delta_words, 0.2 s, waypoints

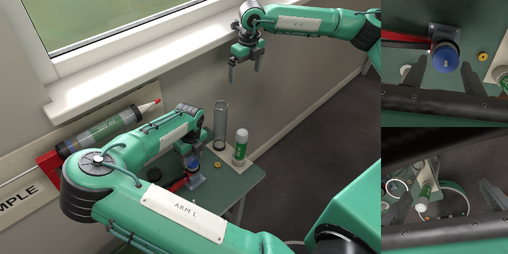R 169 526 773, 0 100 0, 83 0 55, 110. L -31 715 540, 0 100 1, 76 -1 65, 56. Base. Camera 844, -4 71 70, 100 5 0

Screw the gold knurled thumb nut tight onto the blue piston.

R right 0 tipaway 0 L right 4 up 15 away 14 cw 11 B500500500
